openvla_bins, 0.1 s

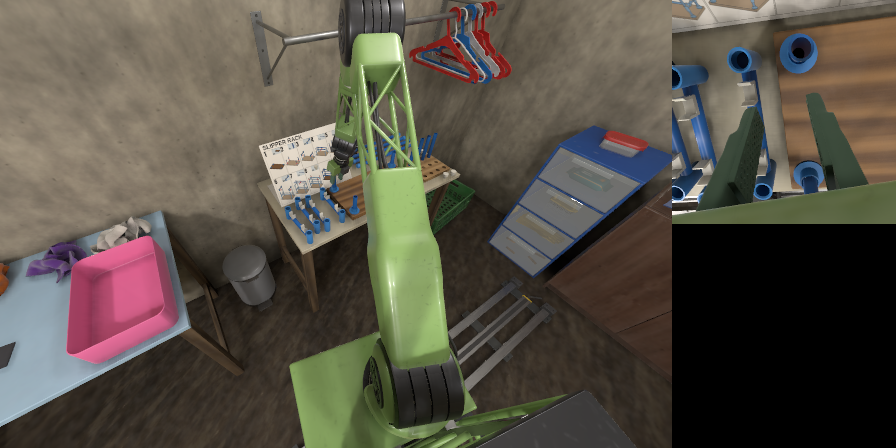R 0 -203 1193, -16 49 86, 77 -49 42, 38. Base. Camera 890, 0 -66 -75

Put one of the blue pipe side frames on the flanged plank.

125 138 125 122 135 127 94 128 128 128
